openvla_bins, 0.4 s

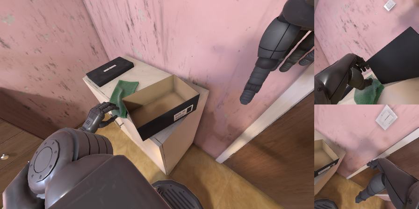R 181 -47 203, 11 65 76, 68 -60 42, 96, tips 15 -12 123, 21 106 124, 4 106 125, -13 107 122, -28 104 102. L -197 39 537, 49 -20 85, -21 92 34, 29, tips 14 -25 124, 21 -69 125, 4 -69 125, -12 -70 122, -28 -72 109. Camera 486, -11 -65 -76

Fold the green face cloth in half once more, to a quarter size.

128 128 128 128 128 128 255 128 128 128 128 128 128 128 128 128 128 128 128 128 128 128 122 119 129 122 132 141 89 128 130 128 128 126 128 128 126 128 128 126 128 128 126 128
